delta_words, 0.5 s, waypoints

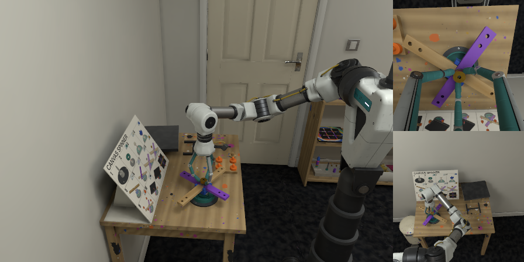R 30 808 987, 0 100 0, -59 0 -81, 25, tips 0 -17 199, 17 9 200, -19 10 199. Base. Camera 900, 0 50 87, 100 0 0

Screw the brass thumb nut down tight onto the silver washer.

R left 4 away 1 ccw 51 open 13t500492500i506504500m496502500 B500500500
